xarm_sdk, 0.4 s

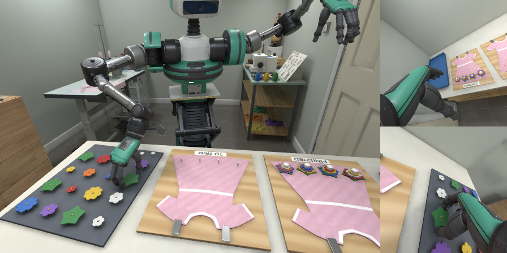R 565 -303 826, 2 -1 -100, 73 -68 2, 52, tips 15 13 124, 24 79 126, 6 80 125, -10 40 61, -21 40 55. L 446 396 1220, 0 0 -100, -100 0 0, 96, tips 15 12 123, 21 -106 124, 4 -106 125, -13 -107 122, -28 -104 102. Base. Camera 1083 -152 1264, -89 10 -45, 13 99 -3
right.set_servo_cartesian([565.0, -303.1, 826.0, 178.8, -0.4, 47.0])
right.set_gripper_position(457)
right.move_thumb(15.1, 12.9, 124.2)
right.move_index(23.6, 79.4, 125.6)
right.move_middle(5.8, 79.7, 125.5)
right.move_ring(-9.7, 39.9, 60.6)
right.move_little(-20.6, 39.7, 54.6)
left.set_servo_cartesian([446.4, 395.9, 1220.5, -179.9, 0.0, -90.1])
left.set_gripper_position(850)
left.move_thumb(15.0, 12.0, 123.1)
left.move_index(21.1, -105.7, 124.2)
left.move_middle(4.0, -106.2, 125.3)
left.move_ring(-12.5, -106.9, 121.5)
left.move_little(-28.2, -104.4, 102.2)
base.move(0.0, 0.0, 0.0)

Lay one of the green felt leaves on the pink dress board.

right.set_servo_cartesian([560.6, -297.6, 849.3, 178.8, -0.4, 47.5])
right.set_gripper_position(324)
right.move_thumb(15.8, 24.6, 123.2)
right.move_index(22.9, 73.8, 125.3)
right.move_middle(6.1, 73.8, 124.5)
right.move_ring(-9.6, 40.9, 56.8)
right.move_little(-20.7, 39.7, 52.1)
left.set_servo_cartesian([446.3, 395.8, 1220.5, -179.9, 0.0, -90.1])
